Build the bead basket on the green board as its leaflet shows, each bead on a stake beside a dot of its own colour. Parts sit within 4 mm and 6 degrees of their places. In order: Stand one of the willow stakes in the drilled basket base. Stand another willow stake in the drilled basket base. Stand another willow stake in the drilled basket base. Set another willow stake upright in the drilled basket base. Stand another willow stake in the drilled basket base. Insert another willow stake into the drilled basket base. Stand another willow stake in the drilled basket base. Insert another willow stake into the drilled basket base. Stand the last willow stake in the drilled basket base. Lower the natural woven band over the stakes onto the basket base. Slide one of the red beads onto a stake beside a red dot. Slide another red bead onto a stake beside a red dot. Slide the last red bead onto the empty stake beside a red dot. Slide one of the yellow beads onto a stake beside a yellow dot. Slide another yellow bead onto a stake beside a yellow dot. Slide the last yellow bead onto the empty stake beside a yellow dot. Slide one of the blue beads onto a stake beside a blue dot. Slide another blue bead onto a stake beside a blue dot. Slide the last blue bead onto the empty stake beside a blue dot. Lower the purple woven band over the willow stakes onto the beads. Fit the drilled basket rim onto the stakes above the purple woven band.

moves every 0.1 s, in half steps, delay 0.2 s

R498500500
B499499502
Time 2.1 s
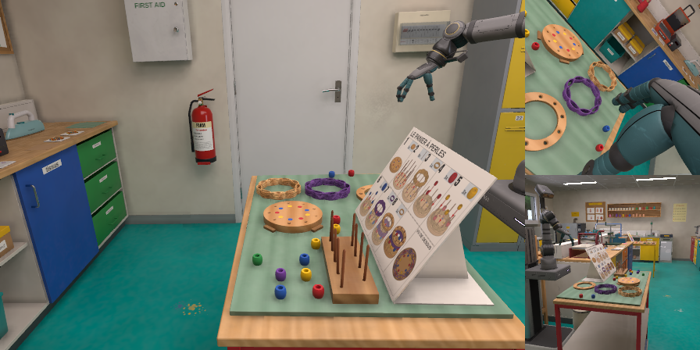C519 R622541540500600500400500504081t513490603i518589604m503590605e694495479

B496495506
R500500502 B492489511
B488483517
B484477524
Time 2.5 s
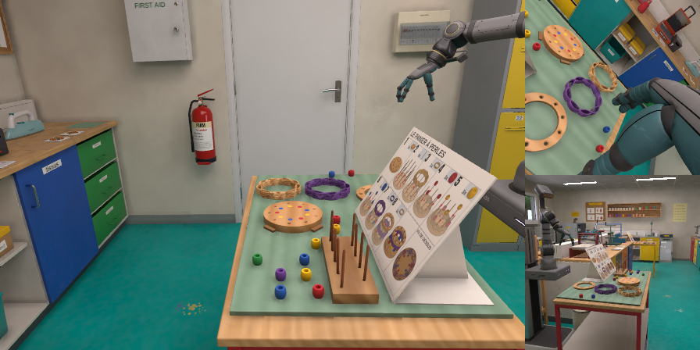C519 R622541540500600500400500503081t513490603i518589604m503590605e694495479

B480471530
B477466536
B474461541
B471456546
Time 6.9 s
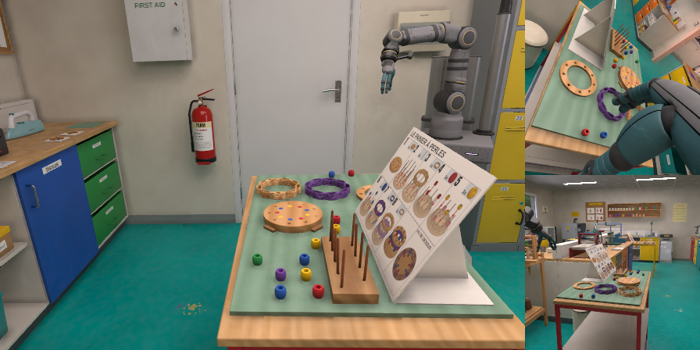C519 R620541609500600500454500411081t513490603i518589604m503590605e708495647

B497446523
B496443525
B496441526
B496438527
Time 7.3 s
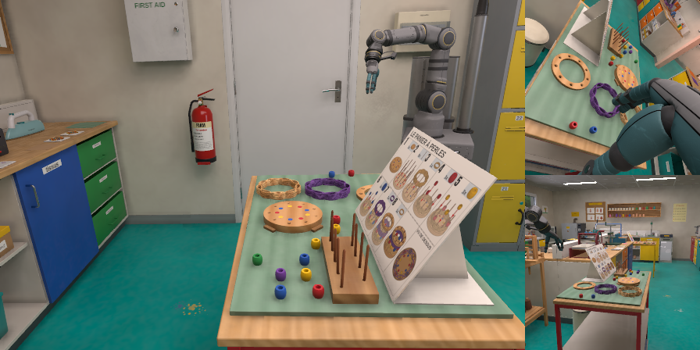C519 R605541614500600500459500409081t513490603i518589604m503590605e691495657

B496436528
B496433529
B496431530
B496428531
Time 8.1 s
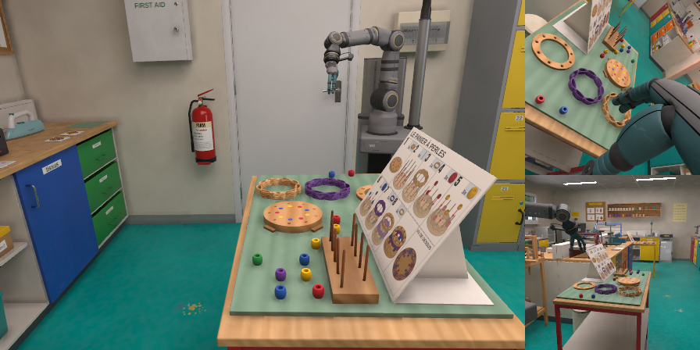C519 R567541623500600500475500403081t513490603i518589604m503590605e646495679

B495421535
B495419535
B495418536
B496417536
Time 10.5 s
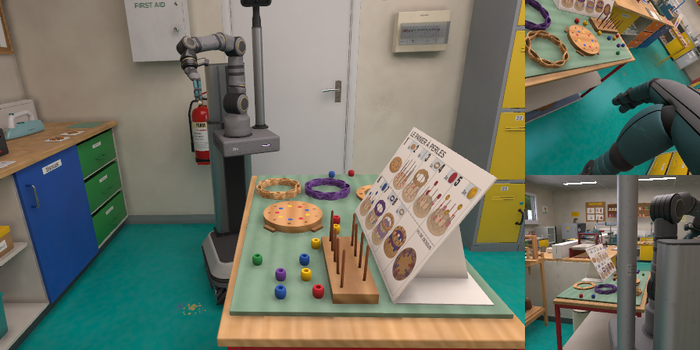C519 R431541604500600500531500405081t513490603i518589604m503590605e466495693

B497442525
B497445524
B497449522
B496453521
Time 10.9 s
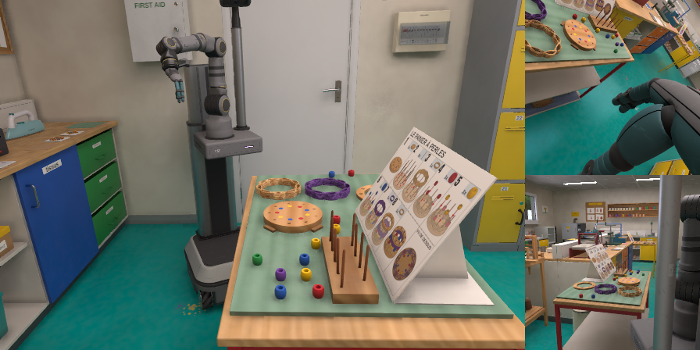C519 R415541596500600500538500408081t513490603i518589604m503590605e444495688

B497456519
B497459518
B498462516
B497466515
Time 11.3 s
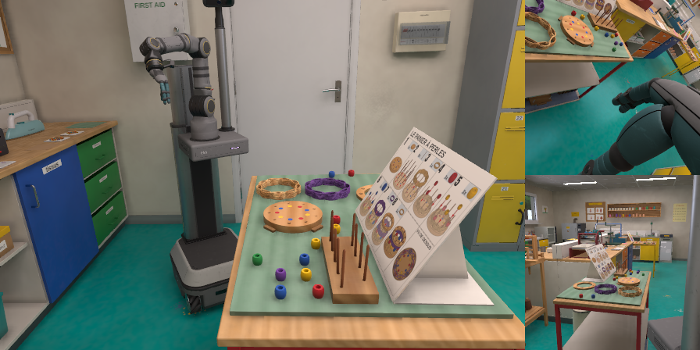C519 R403541589500600500543500410081t513490603i518589604m503590605e426495682

B498469513
B498473512
B498477510
B498481509
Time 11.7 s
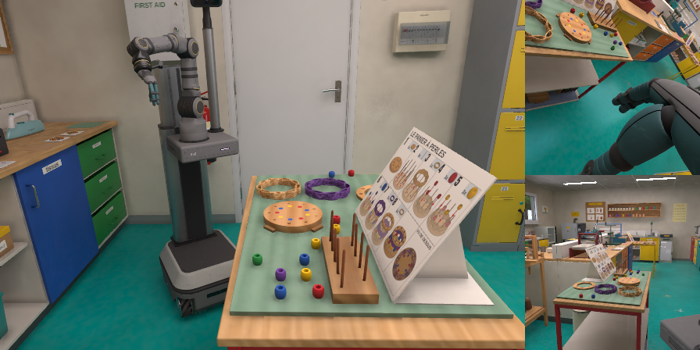C519 R395541584500600500547500412081t513490603i518589604m503590605e413495677

B499485507
B499488505
B499492503
hold
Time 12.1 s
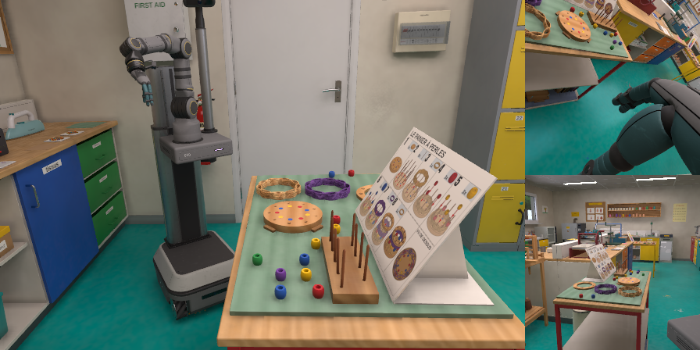C519 R391541581500600500549500413081t513490603i518589604m503590605e406495674

B501498501
B503495503
B505491506
B508486509
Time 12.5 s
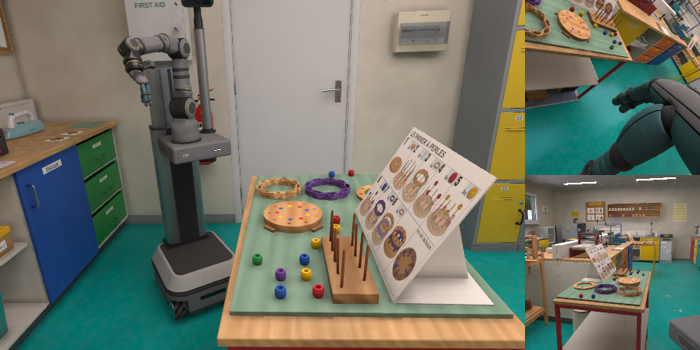C519 R390541580500600500549500413081t513490603i518589604m503590605e404495673

B510482512
B513477514
B515472517
B517468520
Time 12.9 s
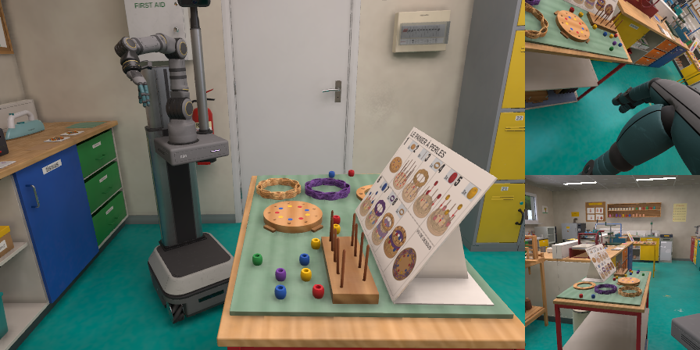C519 R389541574500600500552500414081t513490603i518589604m503590605e401495669

B519464522
B521461524
B524457527
B526454530
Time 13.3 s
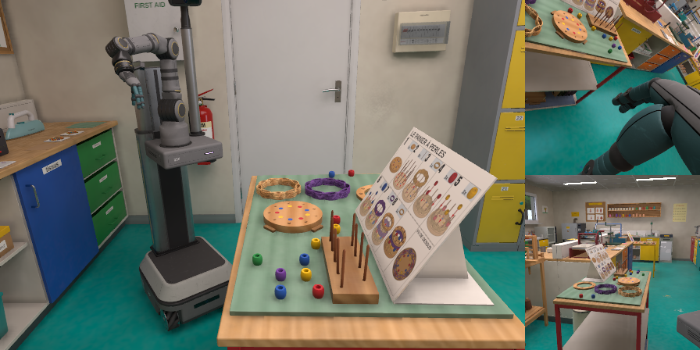C519 R387541561500600500556500417081t513490603i518589604m503590605e395495657

B528450532
B530447533
B532443535
B533441537
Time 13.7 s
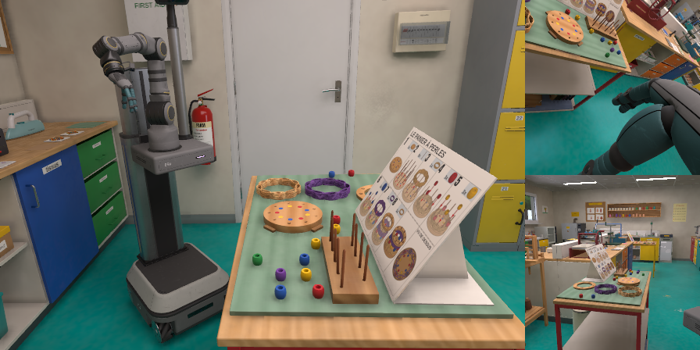C519 R387541543500600500563500422081t513490603i518589604m503590605e386495640

B535439539
B536437540
B537434542
B538433543
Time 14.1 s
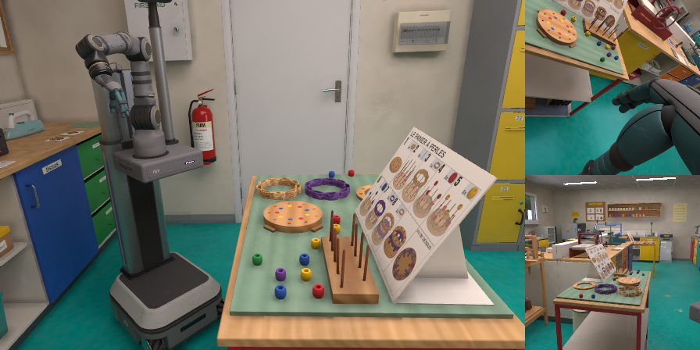C519 R387541519500600500571500429081t513490603i518589604m503590605e377495616

B540431543
B540430544
B541429545
B541429545
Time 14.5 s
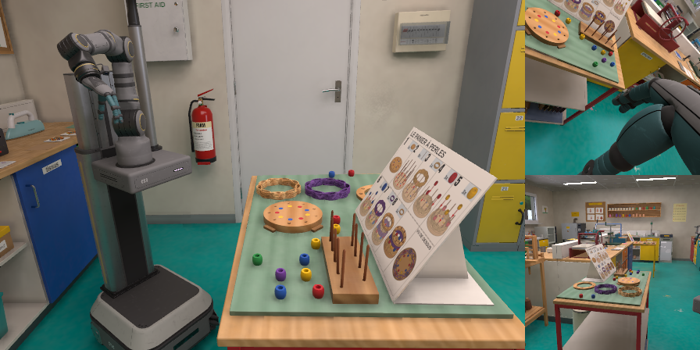C519 R392541492500600500579500438081t513490603i518589604m503590605e370495588

B541429545
B541429545
B541429546
B541429545
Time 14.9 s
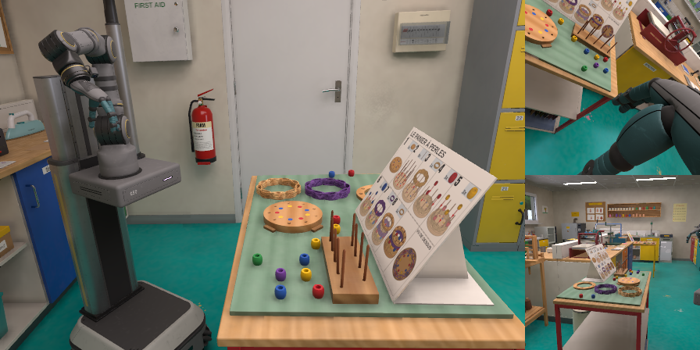C519 R399541465500600500586500448081t513490603i518589604m503590605e366495557

B540430545
B540431544
B539432543
B538434541
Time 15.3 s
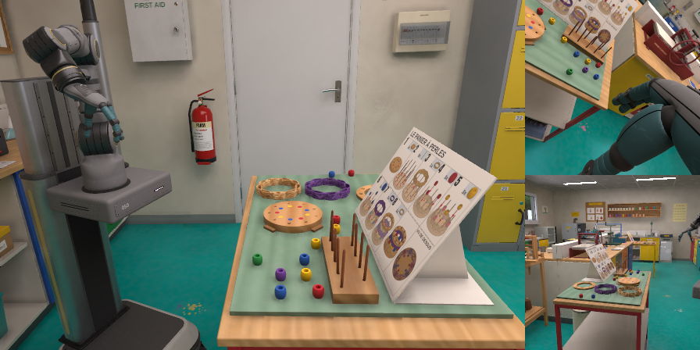C519 R411541439500600500591500460081t513490603i518589604m503590605e366495526

B536436540
B535438539
B534440538
B532443536
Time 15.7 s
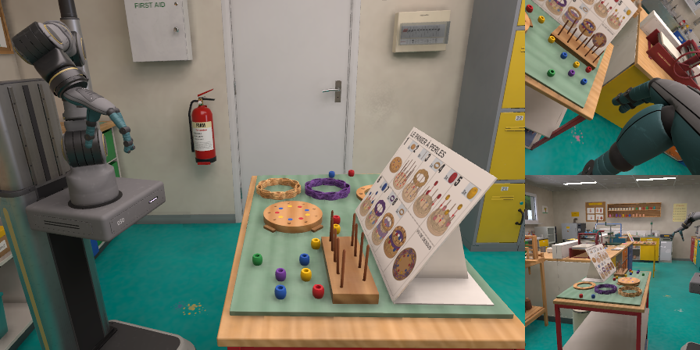C519 R424541416500600500595500470081t513490603i518589604m503590605e369495497

B530446534
B528449532
B527452530
B525456528
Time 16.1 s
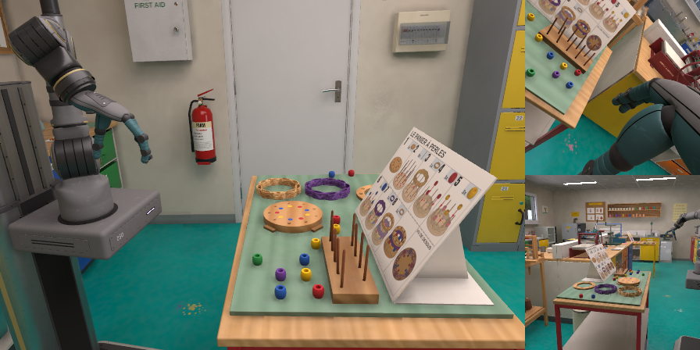C519 R437541398500600500598500480081t513490603i518589604m503590605e375495473

B523459526
B520463524
B518467521
B516472518
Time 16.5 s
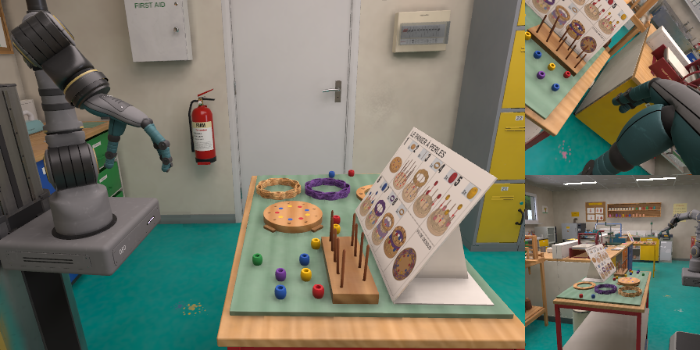C519 R448541385500600500599500487081t513490603i518589604m503590605e381495454

B513476515
B511480512
B508484510
B506489507
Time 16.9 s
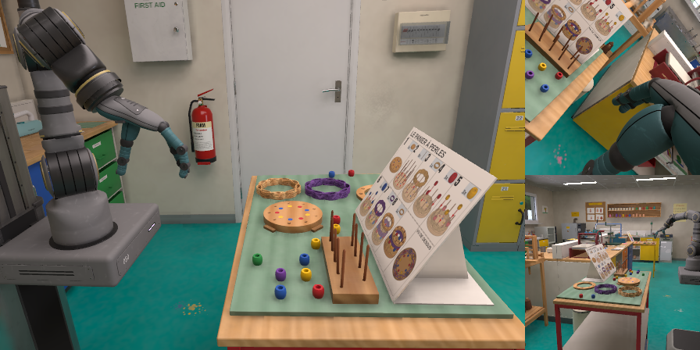C519 R456541377500600500600500492081t513490603i518589604m503590605e386495442

B503493504
hold
hold
hold
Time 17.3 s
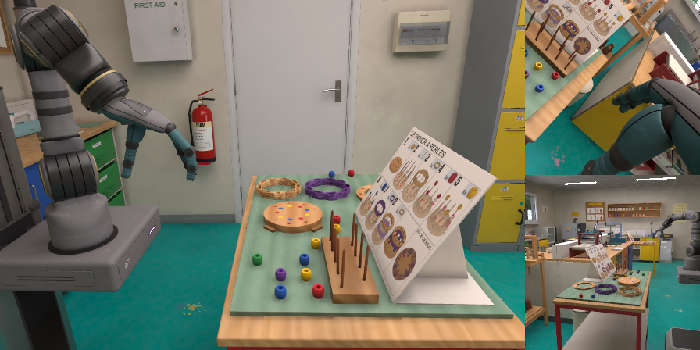C519 R459541374500600500600500494081t513490603i518589604m503590605e388495437

hold
hold
R521508516500496500500
R542518535500492500500
R572530561500486500500
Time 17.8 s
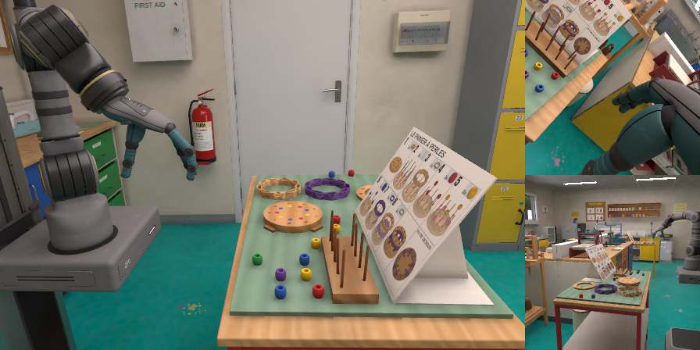C519 R459541374500600500600500494081t513490603i518589604m503590605e388495437

R589538577500484500500
R601542587500482500500
R604546592500480500500
R604546594500478500500
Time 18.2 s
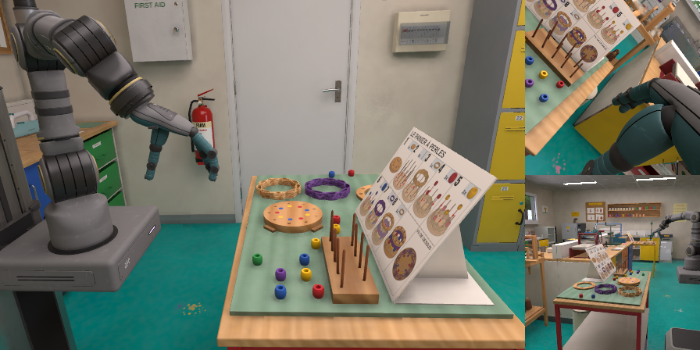C519 R468545382500600500600500500081t513490603i518589604m503590605e389495436

R599548597500478498500
R594548600500478498500
R587550605500478498500
R580552612500476500500
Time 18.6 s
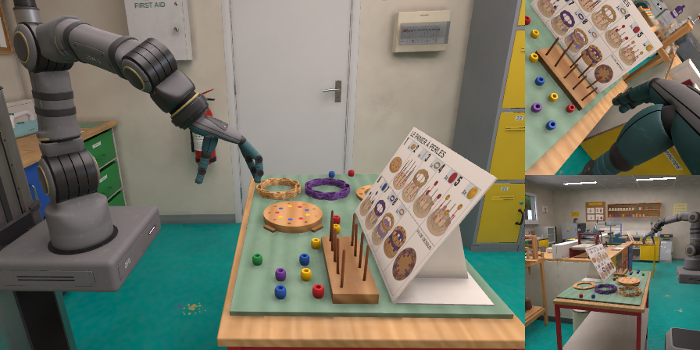C519 R484552397499600500599501511081t513490603i518589604m503590605e394495433

R571554614500474500500
R562556618500474498500
R556558621500474498500
R547560623500474498500
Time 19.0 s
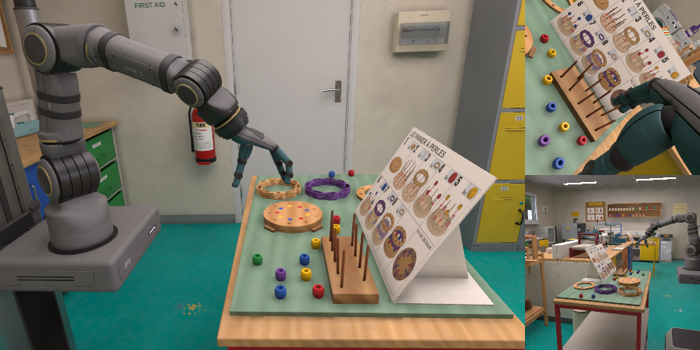C519 R498561414499600499597501524081t513490603i518589604m503590605e401496429

R541558622500474498500
R532550608502478498500
R524540586502482500500
R514524554
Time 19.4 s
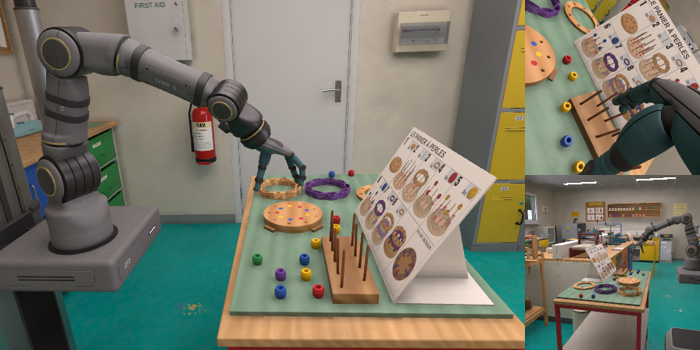C519 R506570434500600499593500538081t513490603i518589604m503590605e409498427

R507512526500494500500
hold
hold
hold
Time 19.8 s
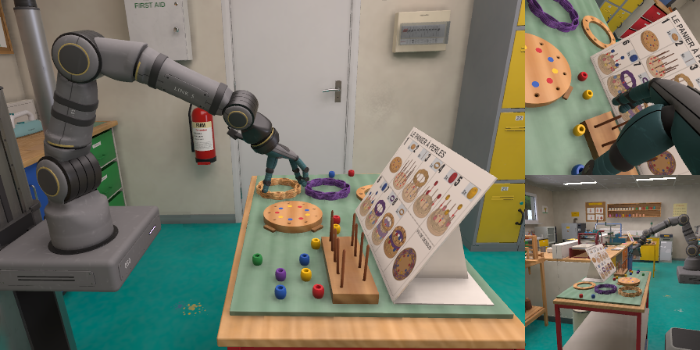C519 R509576445499600500589501545081t513490603i518589604m503590605e414500427

hold
hold
R501500496
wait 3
R500498498
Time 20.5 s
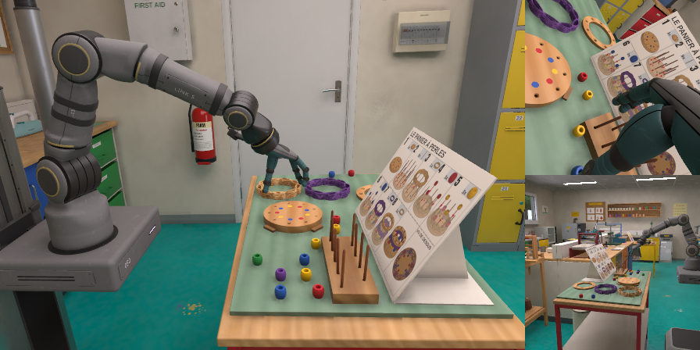C519 R509576445500600500589500545081t513490603i518589604m503590605e415500427

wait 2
Rm500499500
Ri498500500m500487500
Ri497500500m500460488
Ri496500500m501453471
Ri497500500m502463460
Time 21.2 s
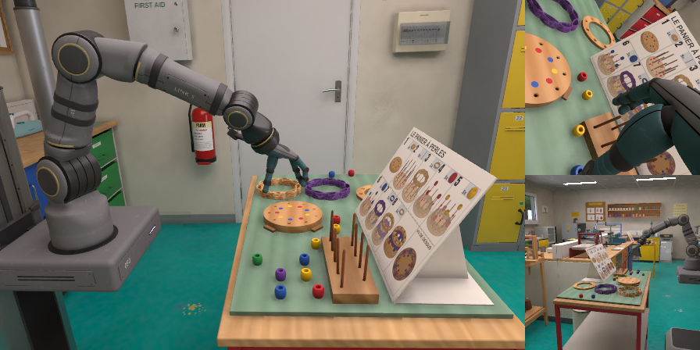C519 R509575445500600500589500545081t513490603i517589604m503582605e414500427

Ri498500500m502484468
hold
hold
hold
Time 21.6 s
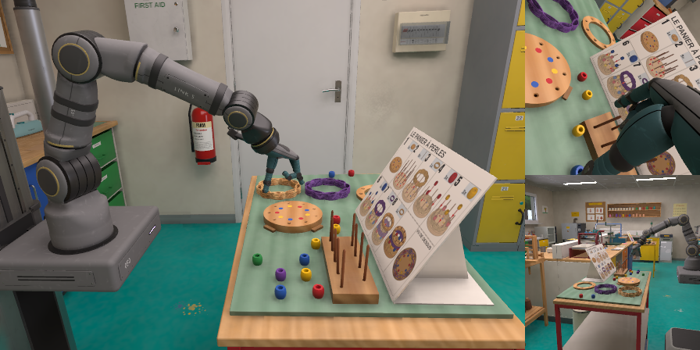C519 R509575445500600500589500545061t513490603i513589604m505537565e414500427

R518506500500510500500t500505501i500495501
R541514500500520500500t500511501i500489501
R567524501500534500500t500512501i500489501
R583532502500542498500t500513500i500488500
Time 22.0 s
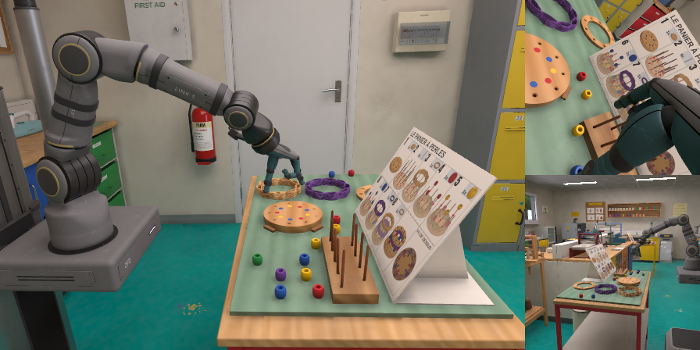C519 R510576445500600500590500543057t513492604i513586605m505537563e415500427

R593536504500548498500t500512500i500487500
R597536503500550498500t500512500i500488500
R595536502500548498500t500513500i500488500
R589536503498546498500t500511500i500488500
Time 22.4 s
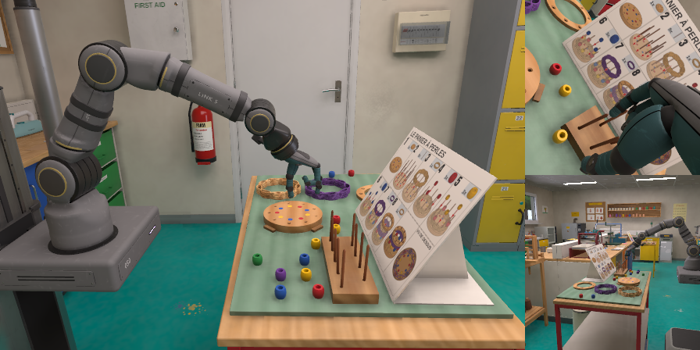C519 R523581445500600500598500522033t513508605i513570605m505537563e424504429

R569544501498536498500t500508500i500489500
R544552503498524498500t500508500i500495500
R522556500t500503500i500497500
R508554500t500504500
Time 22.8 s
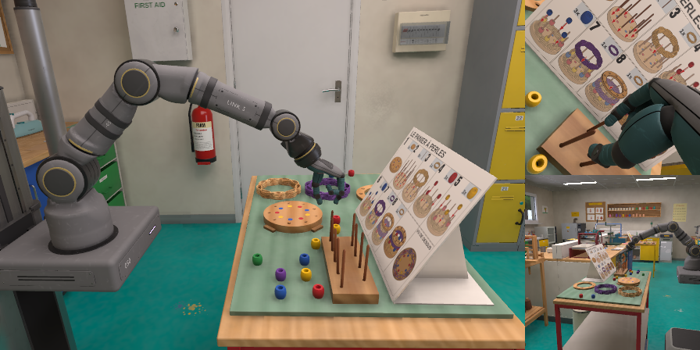C519 R537587446500600500600500498015t513520605i513556605m505537563e436513438

R502538498t501508498i501490498m500500499
R500522498t500502500i500499500m500499500
Ri499501500
hold
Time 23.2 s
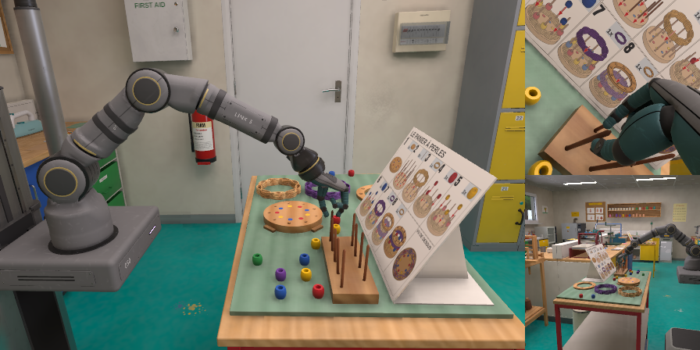C519 R539595446500600500600500495005t513526604i514551605m505537562e440518440

hold
R498500498
Rt499503500i500498500
Rt500505500i501495500
Rt500506500
Rt500502500i500499500m500501500
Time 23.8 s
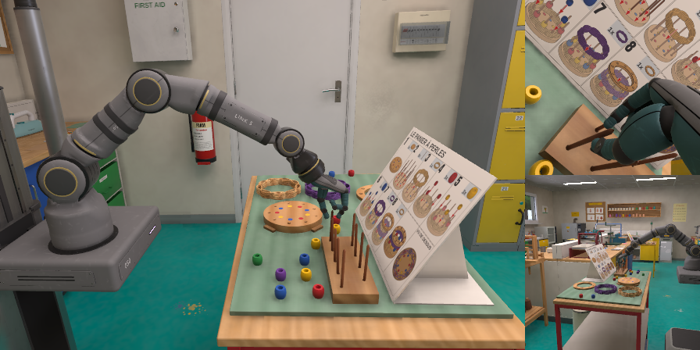C519 R539596446501600500600499495007t513525605i513553605m505536563e440518440

Rt500505499i500496499m500501498
Rt500501500i500498500m500501500
Rt500503499i500497499m500500499
Rt500503499i500498499m500500498
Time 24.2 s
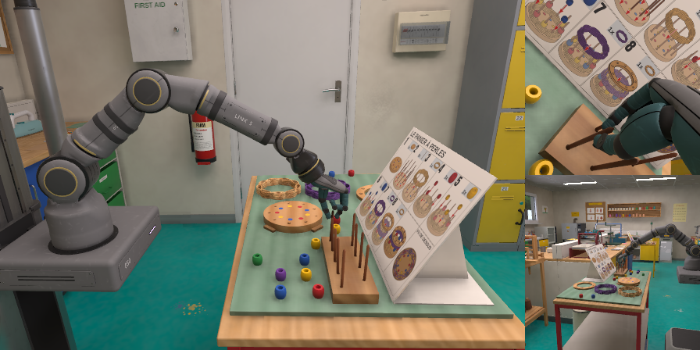C519 R538596445501600500600499495000t513530605i513549605m506537562e440518440

Rt500504499i500497499
Rm500500497
hold
Rm500500498
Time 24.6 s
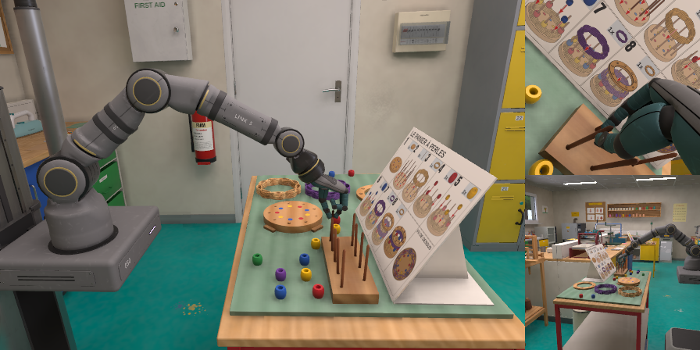C519 R538596446501600500600499495000t513532604i514548605m506537560e440518440

hold
R498488498
R498470498
R498444502
R497418506
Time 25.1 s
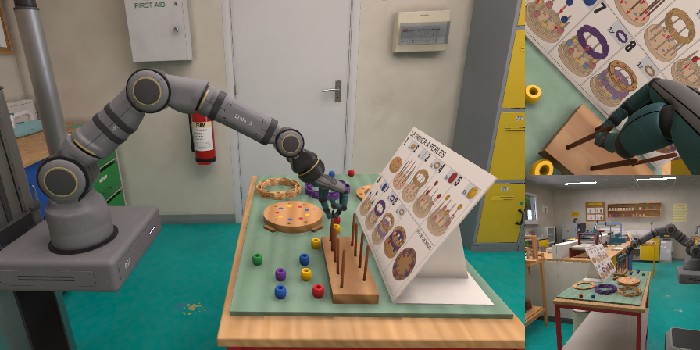C519 R538596445501600500600499495000t513532604i513547605m506537558e440518440

R488418530
R474440568
R461472606
R453494627498500498500
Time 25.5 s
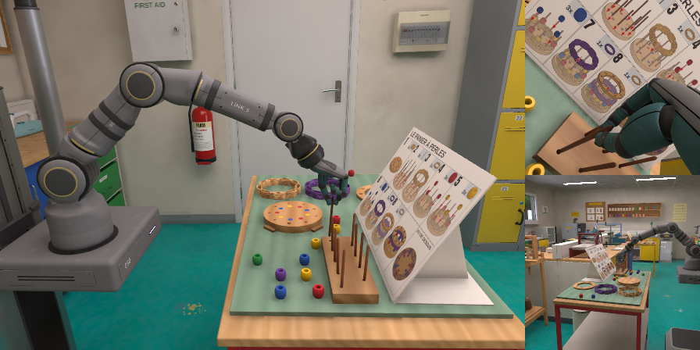C519 R538585447501600500600499495000t513532604i513547605m506537558e437514440

R449502633
R449502635498500498500
R449502633
R449504635498500498500
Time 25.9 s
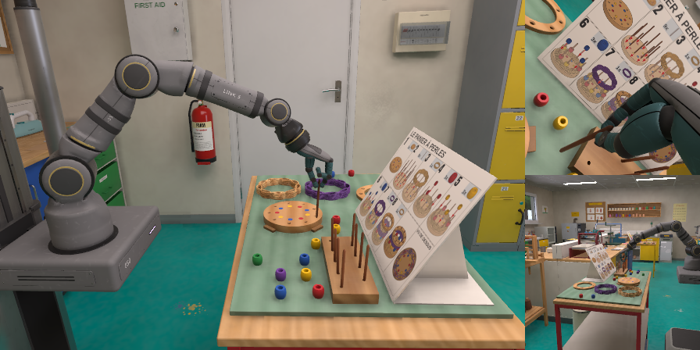C519 R531582465502600499600498495000t513532604i513547605m506537558e431511449

R449504633
R451504633498500498500
R454502621
R462504601
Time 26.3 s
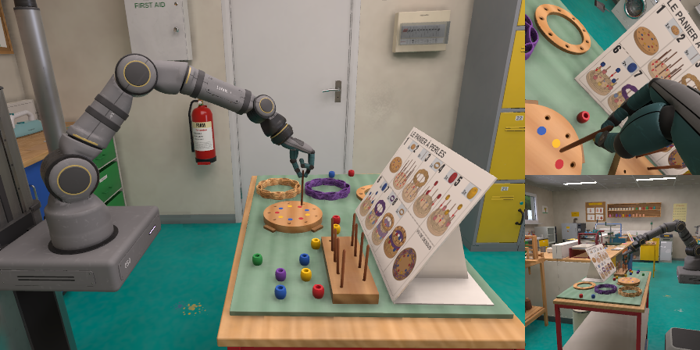C519 R523583487503600499600497495000t513532604i513547605m506537558e426512459

R472500572498500498500
R484500538
hold
R500500502
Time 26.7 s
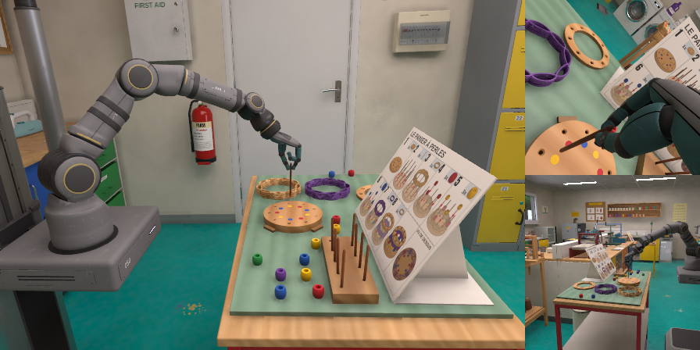C519 R517583505503600498600496495000t513532604i513547605m506537558e423515467

hold
hold
R498512500
R498526502
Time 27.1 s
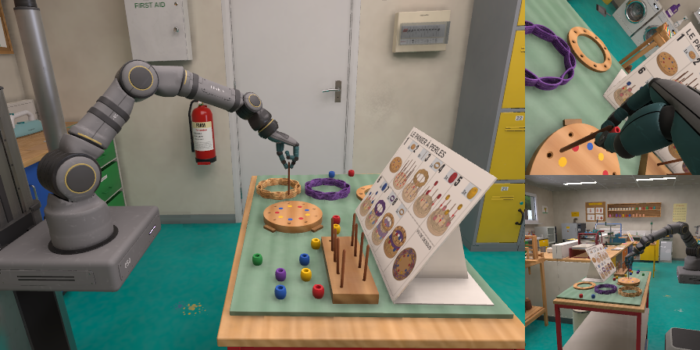C519 R516584507504600497600496495000t513532604i513547605m506537558e423515468

R498532502
R500530502
R500524500
R498522498
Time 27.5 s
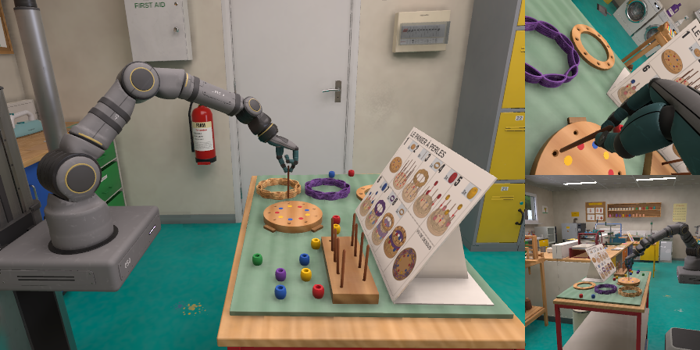C519 R516587507504600497600496495000t513532604i513547605m506537558e423516469

R499520496
R497520495
R495520495
R493520495
